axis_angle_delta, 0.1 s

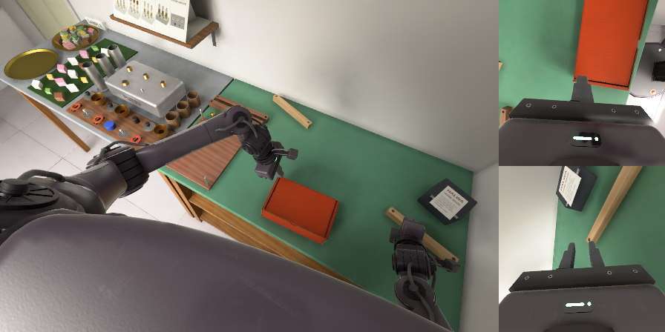R 481 -363 124, 77 -26 -58, -63 -19 -76, 26. L 497 60 152, 15 -38 -91, -98 3 -18, 0. Base. Camera 117 23 826, 47 18 -86, 36 -93 0

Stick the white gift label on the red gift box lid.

right position: 1.2 -3.4 -0.2; rotation: 0.26 -0.67 -0.69 14.5
left position: 0.0 0.0 0.0; gripper: 0.1
